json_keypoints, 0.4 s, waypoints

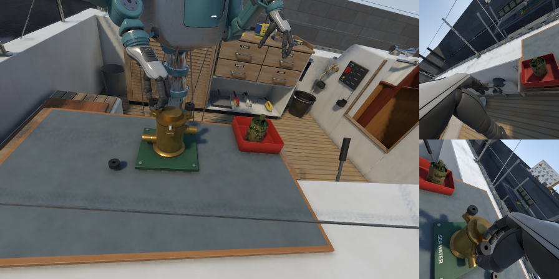R 316 -358 175, 0 -1 -100, 100 -4 0, 35, tips 15 22 124, 24 71 125, 6 71 125. L 368 179 285, 0 0 -100, -100 0 0, 96, tips 15 12 123, 21 -106 124, 4 -106 125. Base. Camera 721 -654 464, -43 65 -63, 73 66 19
{"right": {"points": [316.0, -356.9, 295.2, 289.2, -357.2, 175.1, 343.7, -359.4, 175.3], "thumb": [15.2, 21.5, 124.2], "index": [23.6, 71.2, 125.4], "middle": [5.9, 70.9, 125.2]}, "left": {"points": [368.4, 179.1, 404.8, 310.4, 179.0, 284.8, 426.4, 179.0, 284.8], "thumb": [15.1, 12.0, 123.1], "index": [21.2, -105.7, 124.2], "middle": [4.1, -106.2, 125.3]}, "base": [0.0, 0.0, 0.000]}

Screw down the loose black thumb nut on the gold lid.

{"right": {"points": [315.1, -357.2, 295.2, 290.9, -369.8, 175.3, 339.8, -346.7, 175.2], "thumb": [15.5, 21.9, 124.2], "index": [23.6, 71.5, 125.4], "middle": [5.9, 71.1, 125.1]}, "left": {"points": [368.6, 179.0, 404.7, 310.6, 179.0, 284.7, 426.6, 179.0, 284.7]}, "base": [0.6, -0.2, 0.001]}
